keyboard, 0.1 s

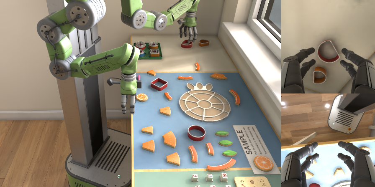R -37 756 924, 0 100 0, 5 0 100, 53, tips 18 -34 146, 18 35 146, -18 35 146, -18 -35 147. L 320 768 1656, -1 100 0, -46 0 89, 71, tips 19 43 147, 18 -43 147, -18 -44 146, -18 43 146. Base. Camera 825, 1 60 80, 100 -2 0

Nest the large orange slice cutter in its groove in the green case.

L> d23 w4
